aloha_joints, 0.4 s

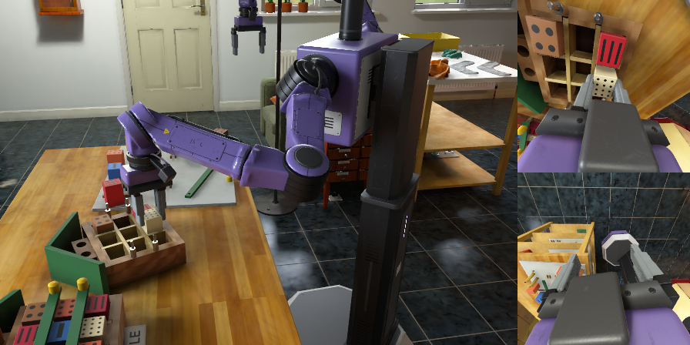R joints 144 36 41 88 100 101 -142, 529 -244 278, 0 0 -100, -62 -79 0, 94. L joints 126 130 69 112 -59 -133 6, 248 606 82, 0 0 -100, -45 -89 0, 36. Torso joints 740. Base. Camera -406 1239 596, 47 -78 -42, -86 -52 0
[2.195, 2.263, 1.210, 1.948, -1.030, -2.323, 0.098, 0.39, 2.517, 0.628, 0.723, 1.542, 1.751, 1.766, -2.474, 1.00, 0.740, 0.000, 0.000, 0.000]

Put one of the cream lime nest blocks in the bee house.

[2.223, 2.287, 1.162, 1.945, -1.092, -2.285, 0.060, 0.34, 2.516, 0.628, 0.723, 1.543, 1.751, 1.765, -2.473, 1.00, 0.740, 0.000, 0.000, 0.000]
